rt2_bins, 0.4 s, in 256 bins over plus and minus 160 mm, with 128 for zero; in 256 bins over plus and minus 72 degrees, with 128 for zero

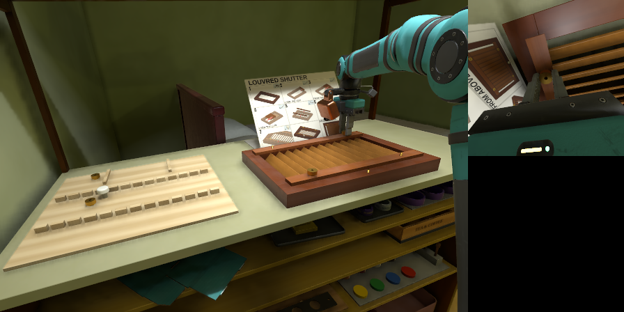R 829 -116 66, 0 0 -100, -97 -24 0, 24. Base. Camera -43 322 346, 93 -2 -37, -4 -100 -7

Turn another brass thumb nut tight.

0 128 128 128 128 128 45 209 128 128 128
